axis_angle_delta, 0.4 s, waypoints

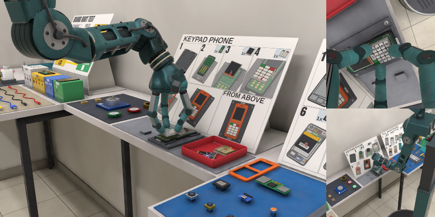R 423 -114 44, -1 0 -100, -23 97 0, 30, tips 0 -24 152, 19 11 152, -21 12 152. Base. Camera -263 -535 310, 81 52 -26, 53 -85 -2

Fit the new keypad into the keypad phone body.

position: 0.1 0.1 -0.3; rotation: -0.95 -0.28 -0.12 0.3; gripper: 1.5; thumb: 0.0 0.4 -0.2; index: -0.4 -0.2 -0.2; middle: 0.6 -0.3 -0.2
base: 0.0 0.0 0.0
